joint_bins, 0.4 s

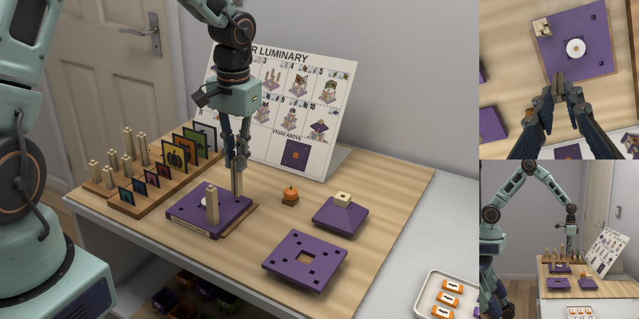R joints -13 32 -20 106 15 44 -15, 506 -22 940, -1 0 -100, -1 100 0, 17. Torso joints 388. Base. Camera -156 -507 1447, 69 50 -53, 57 -82 -3

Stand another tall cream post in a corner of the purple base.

129 130 129 128 129 125 127 16 128 128 128 128
